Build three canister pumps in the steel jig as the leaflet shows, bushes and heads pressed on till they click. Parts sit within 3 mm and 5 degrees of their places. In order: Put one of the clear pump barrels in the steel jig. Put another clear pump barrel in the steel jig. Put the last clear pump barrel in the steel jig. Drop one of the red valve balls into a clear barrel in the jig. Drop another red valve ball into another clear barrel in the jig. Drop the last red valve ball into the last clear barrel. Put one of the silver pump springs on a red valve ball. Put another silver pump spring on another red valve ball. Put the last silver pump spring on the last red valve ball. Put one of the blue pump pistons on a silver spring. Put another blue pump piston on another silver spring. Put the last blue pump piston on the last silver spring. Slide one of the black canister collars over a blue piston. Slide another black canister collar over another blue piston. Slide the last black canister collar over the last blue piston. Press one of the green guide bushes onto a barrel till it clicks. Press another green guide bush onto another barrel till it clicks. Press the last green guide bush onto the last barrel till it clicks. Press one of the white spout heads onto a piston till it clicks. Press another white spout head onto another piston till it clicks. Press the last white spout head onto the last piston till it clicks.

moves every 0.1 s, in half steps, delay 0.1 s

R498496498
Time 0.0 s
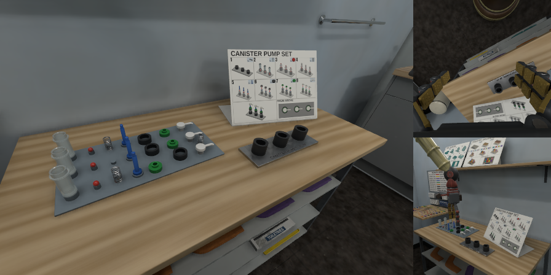C535 R616523336500600500400500494132e596374270

B502502504
B508506513
B517511525
B524517536
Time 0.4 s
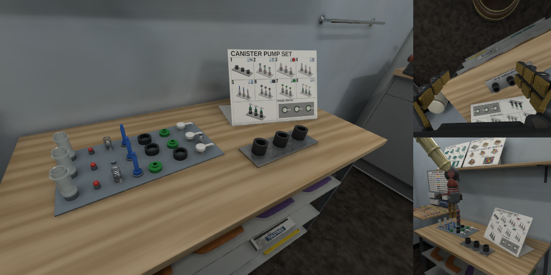C535 R610522339499600500400499491132e591374274

B529521545
B532523550
R500496494 B533523550
B530522547
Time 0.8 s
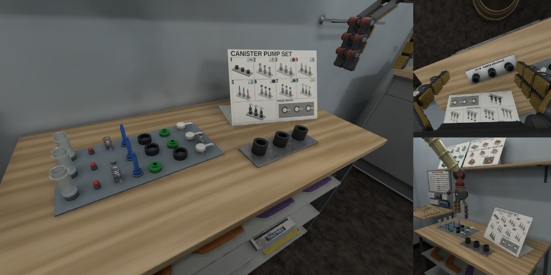C535 R580523356500600499403500477132e572374287

B526519540
B519514530
B511508517
hold
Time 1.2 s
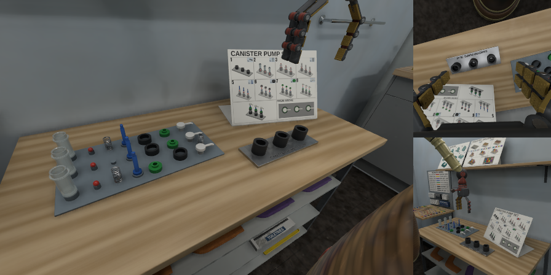C535 R559523362501600499405500468132e558373293

hold
hold
hold
hold
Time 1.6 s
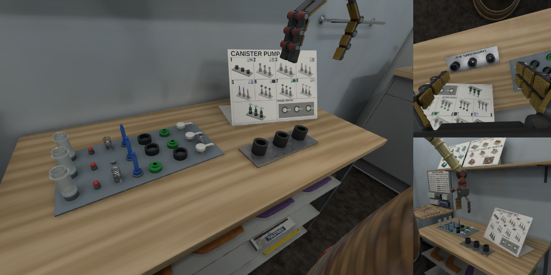C535 R560523362500600500405500468132e558374293

hold
hold
hold
hold
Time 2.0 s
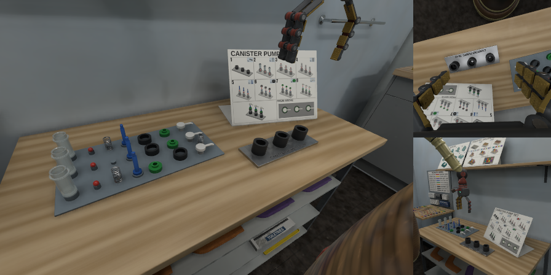C535 R560523362500600500405500468132e558374293

hold
R485498495500490500500
R464498493500478500500
R434498486500472500500
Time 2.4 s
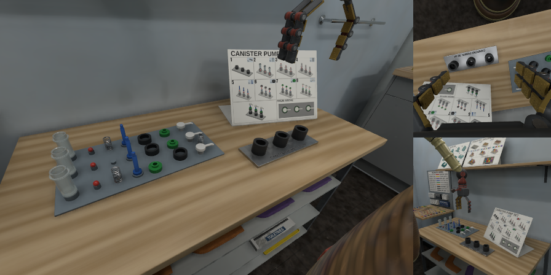C535 R557523362500600499408500461132e556374293

R408498481500472500500
R391500479500474500500
R385500478502474501500
R385500478502474501500
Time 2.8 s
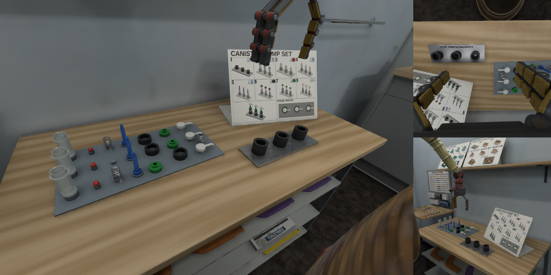C535 R533524358501600500419501442132e546373291

R385498478499474502500
R387498479499474502500
R387500479499472502500
R387500479500472504500
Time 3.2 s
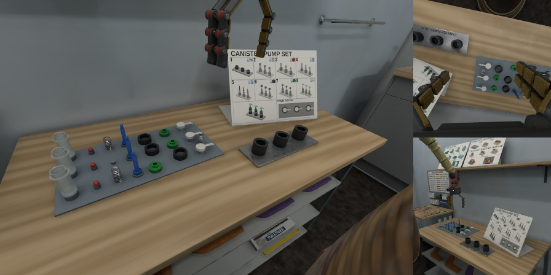C535 R508524353502600500432501427132e535374290

R386500481500474504500
R389500480499474502500
R389498480499474502500
R391498481499474502500
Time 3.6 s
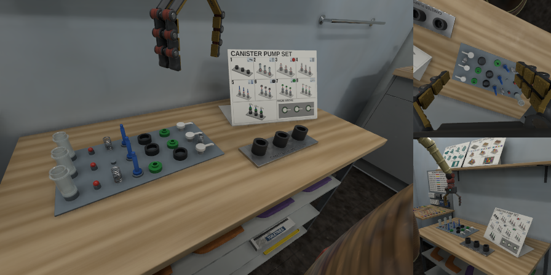C535 R484525349501600500447501415132e523377289

R401498483501474503500
R425498487500472504500
R454498491498474504500
R482496496499484502500
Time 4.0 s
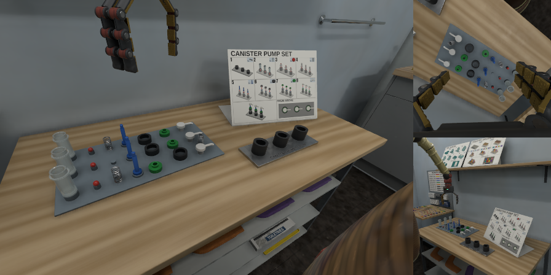C535 R470525346501600500462500408132e515379288

hold
hold
hold
hold
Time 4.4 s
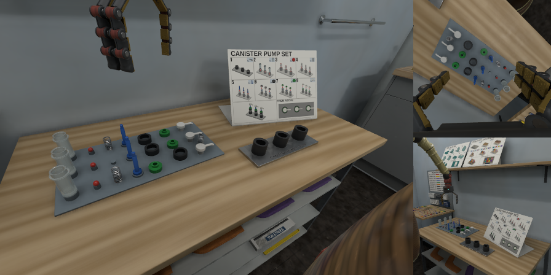C535 R470525346500600500464500407132e515380288

hold
R503496497
hold
R505494498
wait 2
